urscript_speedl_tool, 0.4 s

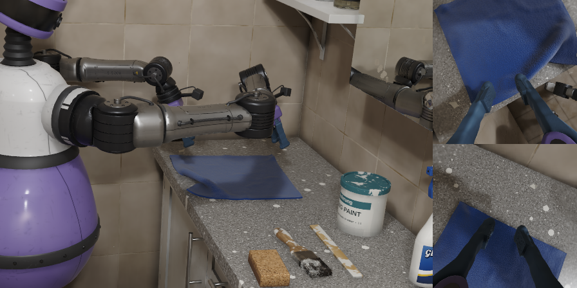R 228 665 1951, 43 88 20, 40 1 -92, 34. L -33 666 1914, 44 90 -1, -1 -1 -100, 34. Camera 1674, 2 33 94, 100 -7 0

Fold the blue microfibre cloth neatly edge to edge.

speedl(in_tool([-0.058, 0.232, -0.005, -0.11, -0.04, 0.21]), a=5) # right
rq_move(161) # right
speedl(in_tool([0.038, 0.202, 0.045, -0.21, 0.09, 0.38]), a=5) # left
rq_move(167) # left
